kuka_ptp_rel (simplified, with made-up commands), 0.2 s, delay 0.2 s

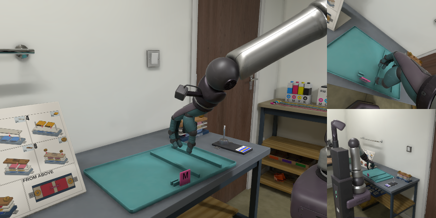R joints -80 9 -32 112 -38 45 81, 398 273 105, 1 0 -100, 99 -13 1, 33, tips 16 22 124, 24 70 125, 6 71 125, -10 40 66, -22 39 59. Torso joints 408. Base. Camera -50 785 355, 70 -68 -21, -70 -72 0

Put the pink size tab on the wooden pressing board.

PTP_REL {A1 -0.16, A2 0.88, A3 0.15, A4 0.50, A5 -0.43, A6 -0.91, A7 1.32}
GRIP(33.5)
